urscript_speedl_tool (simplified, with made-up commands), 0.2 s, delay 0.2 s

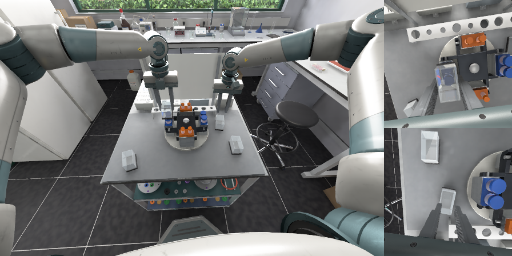R 164 457 537, 0 100 0, -100 0 7, 32. L -121 394 482, 0 100 0, 100 0 5, 45. Base. Camera 600, 0 75 66, 100 0 0

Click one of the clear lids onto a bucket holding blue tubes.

right: speedl(in_tool([0.000, -0.003, 0.056, 0.00, 0.00, 0.00]), a=5)
right: rq_move(191)
left: speedl(in_tool([0.000, 0.000, 0.000, 0.00, 0.00, 0.00]), a=5)
left: rq_move(186)
set_base([0.000, 0.000, 0.00])
